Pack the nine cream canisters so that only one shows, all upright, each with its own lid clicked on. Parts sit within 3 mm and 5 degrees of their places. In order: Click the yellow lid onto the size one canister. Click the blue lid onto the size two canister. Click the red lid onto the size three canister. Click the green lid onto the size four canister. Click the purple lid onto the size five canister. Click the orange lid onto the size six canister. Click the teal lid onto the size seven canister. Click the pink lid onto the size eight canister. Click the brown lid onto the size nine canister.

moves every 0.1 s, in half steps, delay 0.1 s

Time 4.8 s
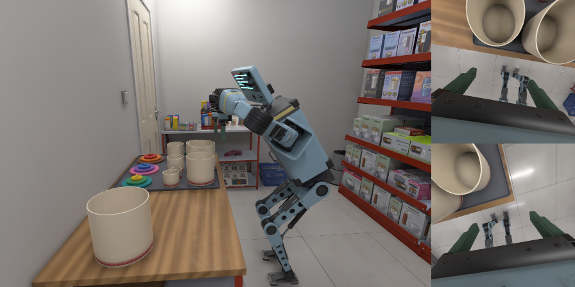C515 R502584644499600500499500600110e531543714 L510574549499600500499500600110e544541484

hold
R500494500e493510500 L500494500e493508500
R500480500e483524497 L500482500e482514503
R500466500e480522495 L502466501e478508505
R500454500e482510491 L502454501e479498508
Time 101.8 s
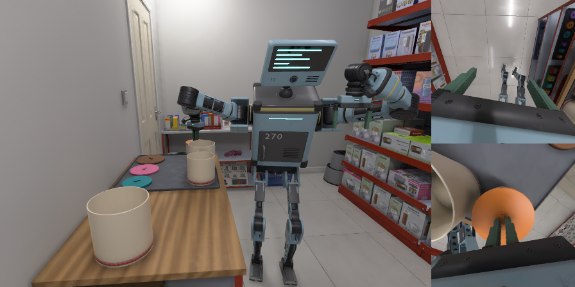C515 R468599622498600499425499566011e467521548 L639550484500600499401500513110e705531502

R499518502
R499516502
hold
hold
R500494500
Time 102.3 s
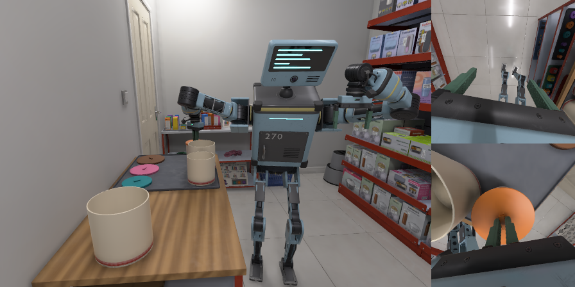C515 R468599622499600500424500565011e467522548 L640551483500600499401500513110e705531502

R500468500501498498500
R497430501501488498500
R500402500500478500500
R501390498500474500500
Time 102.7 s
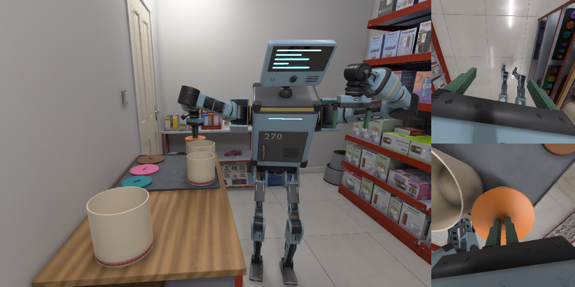C515 R468589622501600500421500561011e469521546 L639550484500600499401500513110e704531502

R501390498500472500500
R499392497500472500500e525460497
R500394493500472500500
R504400474500474500500
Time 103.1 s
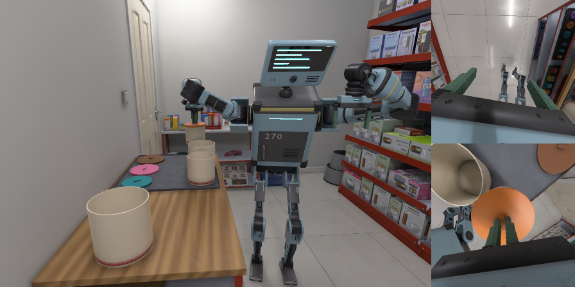C515 R468566621500600500410501543011e474514544 L639550484500600499401500513110e704531502

R509412451502474501500
R513438426500472500500
R516466406500472500500
R518488396500472500500
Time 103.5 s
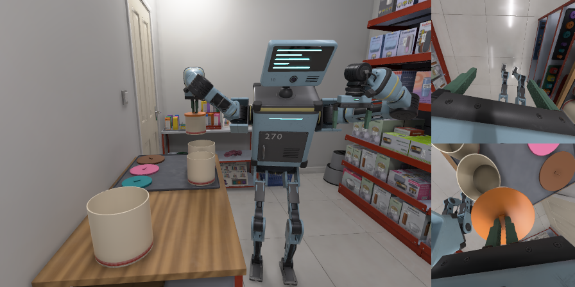C515 R470550609500600500403500523011e484509537 L639550484500600499401500513110e704531502

R517500393500472500500e589530421
R516506395498474499500e609514431
R518508396498474499500e614510446
R518506396499472502500e622510455
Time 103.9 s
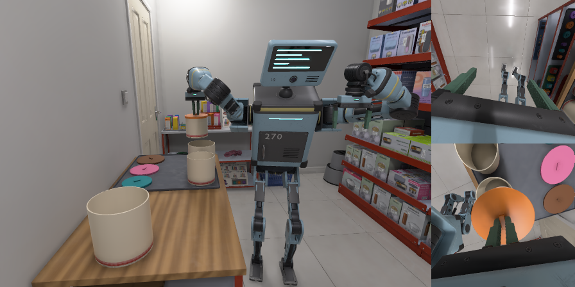C515 R473550589500600501400500506011e503514520 L639550483500600499401500513110e704531502

R518506396499472502500e615520463
R519506394500472500500e598534471
R518508396500472500500e586544476
R516510395498472499500e575546481
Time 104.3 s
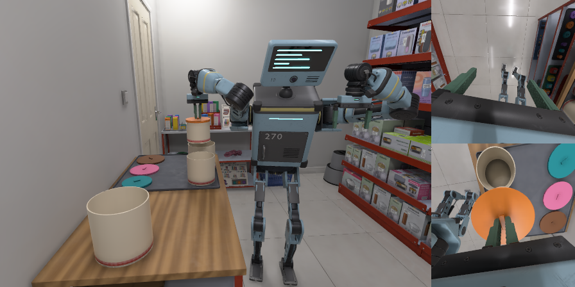C515 R478552563500600501402500482011e528519511 L639550484500600499401500513110e704531502

R516514399498474499500e561558481
R514522412500474500500e537576483 Le502500501
R511528429500474500500e518584483
R505530454500478500500e511560490
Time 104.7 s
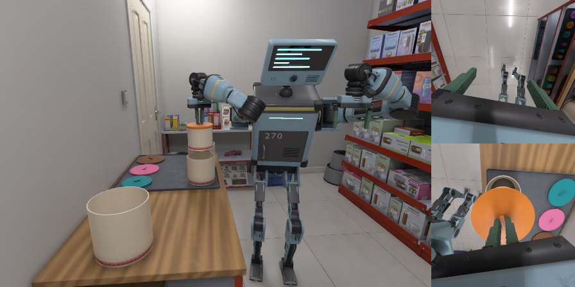C515 R481556543500600500407500462011e541532507 L639550484500600499401500513110e705531502

R502528478500484500500e506542494
R500514493
R500504500500498500500
hold
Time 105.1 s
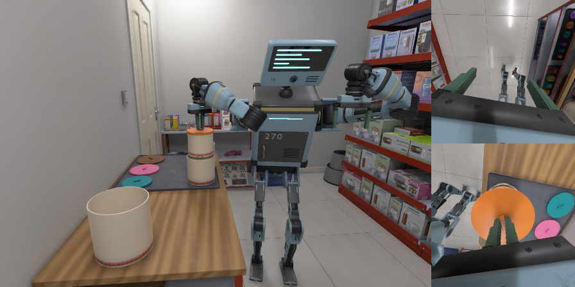C515 R482561538500600500411500454011e543543506 L639550484500600499401500513110e704531502

hold
hold
R499500502497500501500
R498506503
R498508503497500501500
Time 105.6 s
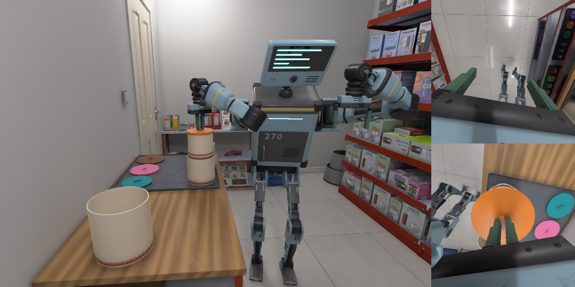C515 R482562538500600499412499453011e542543505 L639550484500600499401500513110e704531502

R499510502
R500528500
R500552500
R500572500e506566499
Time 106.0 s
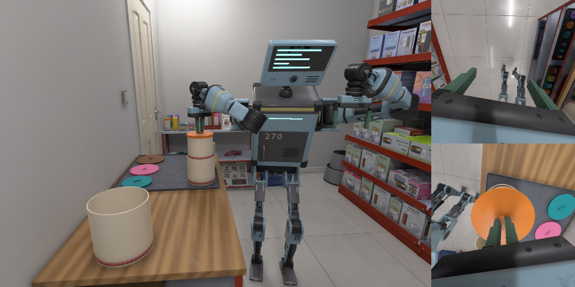C515 R481567538499600498412499453011e542545505 L639550484500600499401500513110e704531502

R502580501e503576502
R501576503e503576507
R501568503e506566509
R499550502e504556509
